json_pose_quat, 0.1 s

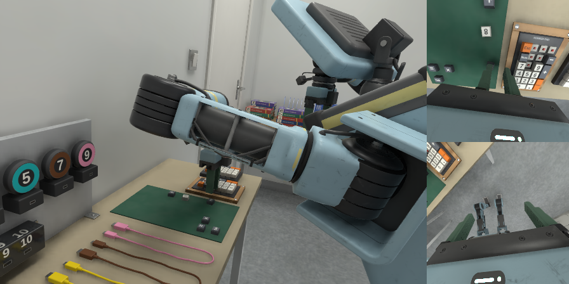R 330 -155 233, 0 0 -100, 0 -100 0, 110. L 483 118 43, 0 0 -100, 33 -94 0, 25. Base. Camera -35 717 398, 64 -72 -27, -73 -68 10
{"right": {"position": [0.330, -0.155, 0.233], "rotation": [0.000, -1.000, 0.000, 0.000], "gripper": 0.110}, "left": {"position": [0.483, 0.118, 0.043], "rotation": [0.001, 0.986, 0.168, 0.000], "gripper": 0.025}, "base": [0.000, 0.000, 0.000]}

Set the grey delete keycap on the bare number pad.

{"right": {"position": [0.331, -0.156, 0.233]}, "left": {"position": [0.471, 0.131, 0.035], "rotation": [0.001, 0.987, 0.159, 0.000]}}
